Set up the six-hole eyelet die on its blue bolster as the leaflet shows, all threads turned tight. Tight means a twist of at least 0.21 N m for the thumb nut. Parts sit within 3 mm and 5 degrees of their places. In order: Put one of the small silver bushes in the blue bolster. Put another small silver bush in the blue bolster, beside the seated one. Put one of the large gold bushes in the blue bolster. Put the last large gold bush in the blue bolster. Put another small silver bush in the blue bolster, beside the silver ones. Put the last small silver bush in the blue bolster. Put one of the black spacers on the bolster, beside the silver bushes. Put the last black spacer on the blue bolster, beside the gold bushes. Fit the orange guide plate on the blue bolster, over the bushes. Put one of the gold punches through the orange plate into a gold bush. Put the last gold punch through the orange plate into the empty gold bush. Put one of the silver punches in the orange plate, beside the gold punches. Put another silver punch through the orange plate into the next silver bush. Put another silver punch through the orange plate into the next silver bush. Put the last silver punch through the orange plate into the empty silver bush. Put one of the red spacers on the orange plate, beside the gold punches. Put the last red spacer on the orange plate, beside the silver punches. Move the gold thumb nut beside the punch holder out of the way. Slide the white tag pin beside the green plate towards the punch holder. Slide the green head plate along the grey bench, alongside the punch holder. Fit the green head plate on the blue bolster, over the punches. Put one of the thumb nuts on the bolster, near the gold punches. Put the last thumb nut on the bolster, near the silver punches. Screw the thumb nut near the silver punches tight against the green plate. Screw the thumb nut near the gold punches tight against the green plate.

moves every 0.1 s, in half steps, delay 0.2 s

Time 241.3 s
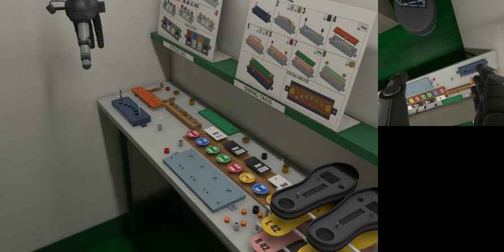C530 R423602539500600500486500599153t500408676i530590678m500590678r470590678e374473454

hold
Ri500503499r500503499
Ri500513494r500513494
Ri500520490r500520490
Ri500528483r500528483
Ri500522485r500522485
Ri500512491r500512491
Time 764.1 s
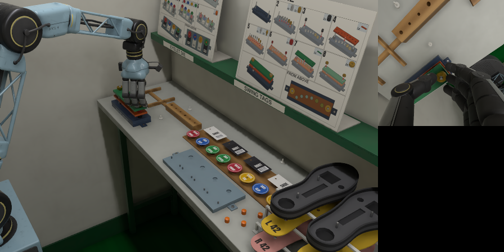C530 R451669588500600500484500401020t500479675i530518677m500522678r470517677e388571496

R500502500500502500500t500501500m500499500
R500502500500502500500t500499500i500501500m500501500r500501500
R500502500500502500500r500502500
R498502500500502500500t500499500i500502500m500501500
R498500500500500500500t500498500i500502500m500501500r500503500
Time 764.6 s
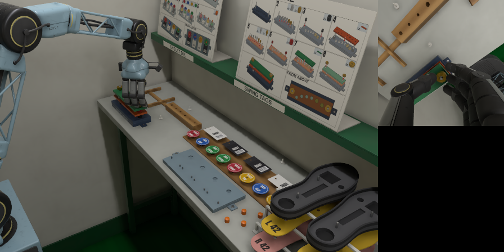C530 R451669588500600500483500402022t500478675i530518677m500523678r470517677e388571496

R500500500500482500500t500495500i500505500m500505500r500505500
R500500500500458500500t500492500i500508501m500507500r500508501
R502500500500434500500m500504500r500507501
R502498500500418500500t500496501i500505501r500505501
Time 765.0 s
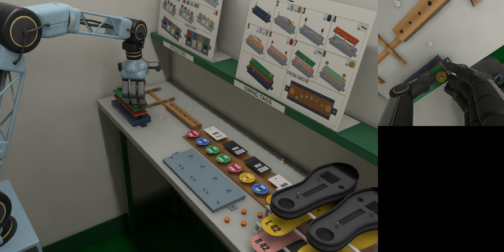C530 R451670588500600500490500401028t500475676i530521677m500526679r470521677e388571495

R500498500498410500500t500499500r500503500
R500500500498408500500r500502500e521502488
R500500500500408500500i500501500
R502498498500408502500
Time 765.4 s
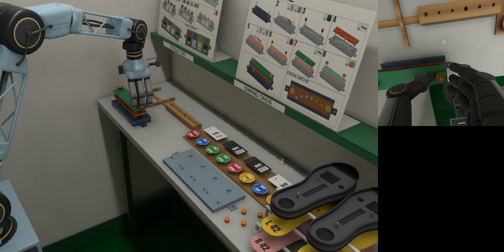C530 R451669588500600500546500411036t500469676i530527678m500529679r470527678e390571494

R500498500500406502500
R500500502500406500500
R500500500500408500500
R498498502500408500500
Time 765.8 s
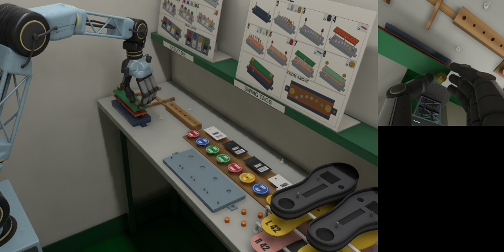C530 R451669588500600500587500451036t500470676i530528678m500529679r470528678e394571492

R500500502500408500500
R500500500500406500500
R500500500500406500500
R500500500500408500500e525506489
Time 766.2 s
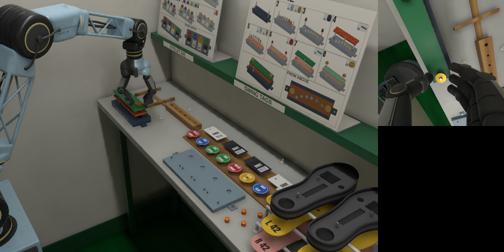C530 R451669589500600500597500523036t500470676i530528678m500529679r470528678e397572490

R498500502500408500500
R500500500498408500500
R498500502498408500500
R500500500500408500500
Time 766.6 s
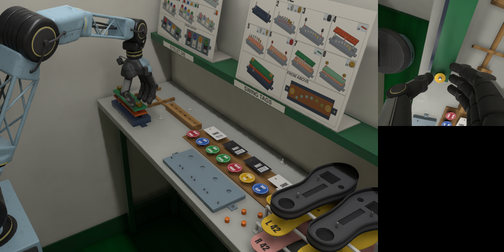C530 R451669589500600500563500578036t500470676i530528678m500529679r470528678e401573488

R498500500500406502500
R498500500500406500500
R498502500498406500500e530510486
R498500498498406500500
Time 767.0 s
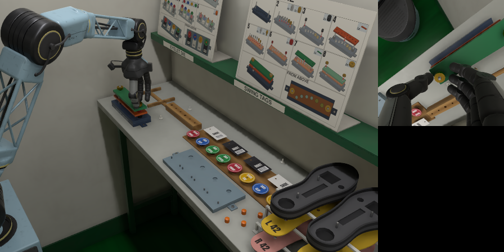C530 R451669589500600500501500600036t500470676i530528678m500529679r470528678e405574486

R500500500500404502500
R500500502500404500500
R498500498500404500500
R498502498500404500500
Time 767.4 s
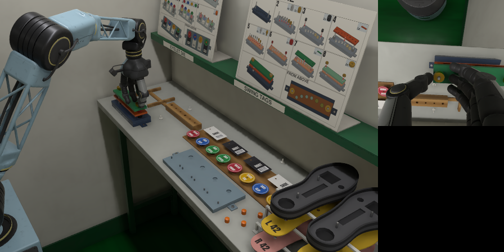C530 R451669589500600500438500579036t500470676i530528678m500529679r470528678e411576483

R500502500500402500500e540518484
R500500500500402500500
R500502498500404500500
R498500498500404500500
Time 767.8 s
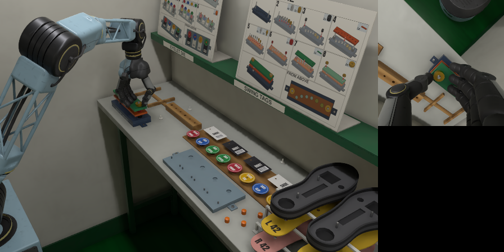C530 R450669589500600500402500521036t500470676i530528678m500529679r470528678e417579480

R498500500498404500500
R500500500498418500500
R500502500500438500500
R500502498500464500500e522516492
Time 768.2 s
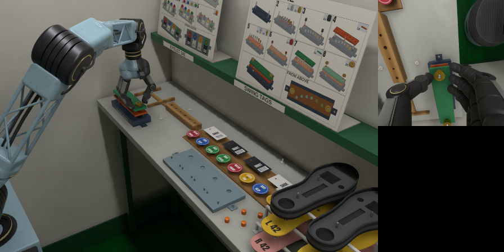C530 R450669588500600500411500455036t500470676i530528678m500529679r470528678e425583477

R500500500500484500500
hold
hold
Ri500499500m500499500
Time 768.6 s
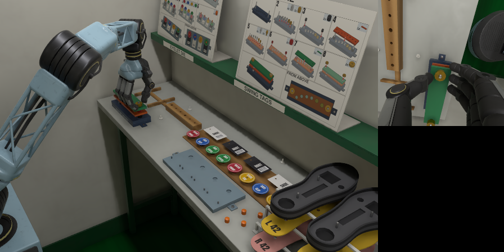C530 R450670588500600500423500436036t500470676i530528678m500529679r470528678e429586475

R500500500500502500500t500503500i500496500m500495500r500497500
R500500500500504500500t500507500i500492500m500492500r500493500
R500500500500504500500t500510500i500490500m500489500r500490500
R500500500500504500500t500510500i500495500m500494499r500490500
R498500500500504500500t500499500i500494500m500494500r500495500
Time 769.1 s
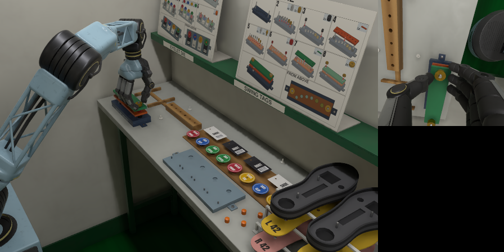C530 R450670588500600500422500437030t500472676i530525678m500525679r470525678e429586475

R498500500500508500500t500502499i500499500m500497499r500501500
R498500500500524500500t500505498i500498499m500495498r500501499
R500500500500544500500t500510497i500498499m500495498r500499499
R500500500500568500500t500511497i500497499m500494498r500497499
